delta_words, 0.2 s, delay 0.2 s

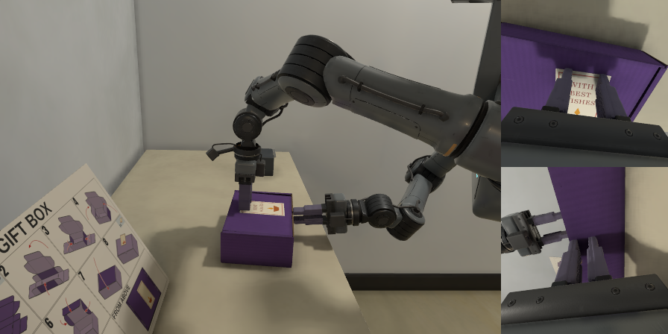R 137 447 913, -99 13 9, 13 99 -1, 14. L -2 417 924, -1 100 0, 8 0 100, 36. Base. Camera 510, 1 33 94, 100 -3 0

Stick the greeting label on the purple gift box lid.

R right 0 tipaway 0 L right 37 down 3 near 3 tipright 1 B500500500
